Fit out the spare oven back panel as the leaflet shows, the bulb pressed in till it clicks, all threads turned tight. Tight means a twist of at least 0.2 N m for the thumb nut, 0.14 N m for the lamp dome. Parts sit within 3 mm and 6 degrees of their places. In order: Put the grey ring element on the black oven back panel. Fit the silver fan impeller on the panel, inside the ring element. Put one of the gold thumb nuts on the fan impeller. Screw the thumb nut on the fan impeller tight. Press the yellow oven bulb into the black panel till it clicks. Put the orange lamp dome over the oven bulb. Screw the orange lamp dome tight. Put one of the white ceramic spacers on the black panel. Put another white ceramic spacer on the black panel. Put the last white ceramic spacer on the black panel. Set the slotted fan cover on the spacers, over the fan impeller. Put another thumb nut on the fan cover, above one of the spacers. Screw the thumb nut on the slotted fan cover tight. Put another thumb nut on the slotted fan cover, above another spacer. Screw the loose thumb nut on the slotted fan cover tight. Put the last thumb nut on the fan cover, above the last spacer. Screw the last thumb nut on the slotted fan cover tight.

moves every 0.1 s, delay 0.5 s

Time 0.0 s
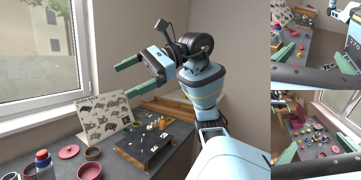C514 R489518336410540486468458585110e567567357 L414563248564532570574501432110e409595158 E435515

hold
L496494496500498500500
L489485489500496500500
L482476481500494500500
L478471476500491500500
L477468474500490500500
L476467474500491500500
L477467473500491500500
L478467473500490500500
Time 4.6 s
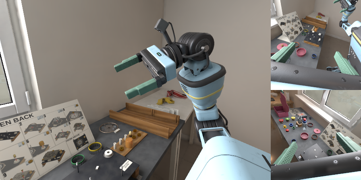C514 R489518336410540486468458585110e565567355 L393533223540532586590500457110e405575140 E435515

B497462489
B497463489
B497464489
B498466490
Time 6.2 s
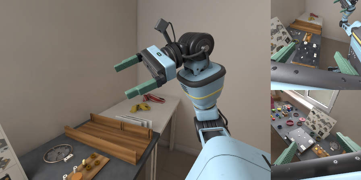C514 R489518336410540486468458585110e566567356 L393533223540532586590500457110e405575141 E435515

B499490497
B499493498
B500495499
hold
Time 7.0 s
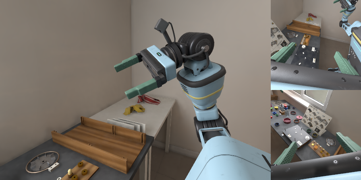C514 R489518336410540486468458585110e566567357 L393533223540532586590500457110e406575142 E435515

hold
hold
hold
E509506
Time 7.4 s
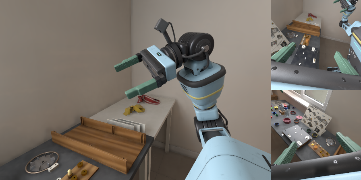C514 R489518336410540486468458585110e567567357 L393533223540532586590500457110e406575143 E435515

E533522
E567545
E599567
E622582
E630588
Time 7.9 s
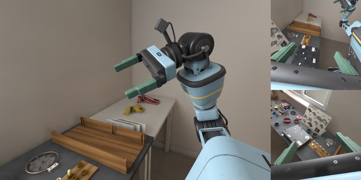C514 R489518336410540486468458585110e567567357 L393533223540532586590500457110e406575143 E435515

E623583
E601568
E566544
hold
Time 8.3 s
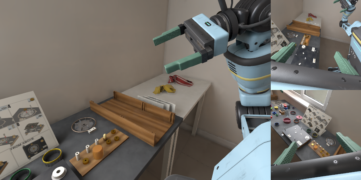C526 R521513334410540513495458591110e602562331 L396528254564532570574500433110e385571174 E452526

hold
hold
hold
hold
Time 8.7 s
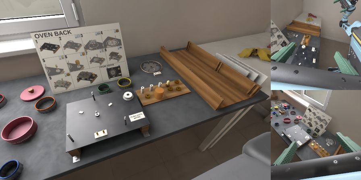C546 R570506311428540556540458582110e639555269 L422521303590532530532500405110e373563238 E481546

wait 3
R500500502
R500501504499500501500
R501501506498501503500
R501502508497501503500
R501502510497501504500e498503504
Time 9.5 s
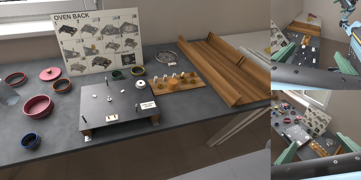C548 R576505306432540561546458578110e642554259 L428520309592532523524500403110e374562248 E486549

R501503512496502505500e497504506
R501503515495502505500e497504507
R500504517495502505500
R500506519494503506500
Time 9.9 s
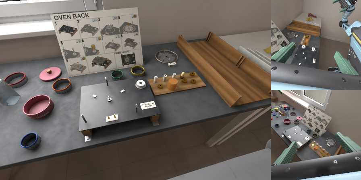C548 R576505308432540561547461579110e642554259 L428520309592532523524500403110e374562248 E486549

R500508521493503507500e496506507
R500509523493503507500e494508511
R499510526493503507500e495507509
R498512528492504508500e496506507
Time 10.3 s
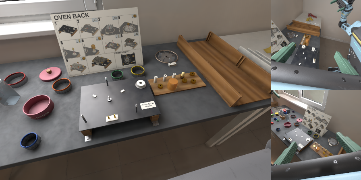C548 R577506313430539560552470580110e641555261 L428520309592532523524500403110e374562248 E486549

R497514528491504507500e495506509
R496516529491504507500e493506512
R494518531490504507500e493507512
R492521533490504507500e493506511
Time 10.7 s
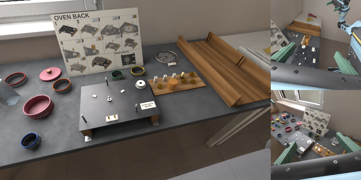C548 R577510323429538559558484580110e639558264 L428520309592532523524500403110e374562248 E486549

R491522533490505506500e492506512
R489524532490505505500e491507513
R487527532489505505500
R485529532489505504500
